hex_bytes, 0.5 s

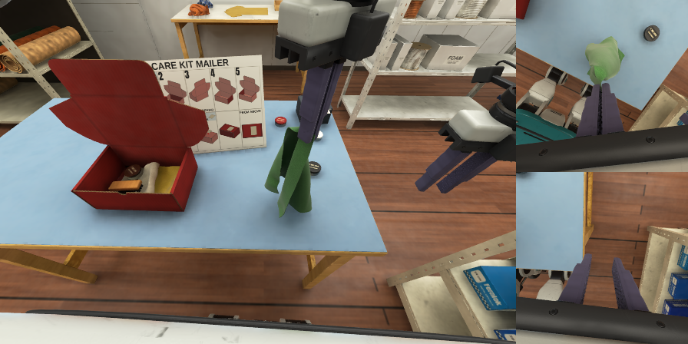R 379 330 236, 0 100 0, 99 0 -10, 35. L 84 198 249, 0 100 0, 81 0 58, 3. Base. Head 3 50. Camera 491, 0 77 64, 100 0 0

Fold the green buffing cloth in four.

800800800800800800BAF8328297747F580B381FFF800800800800800
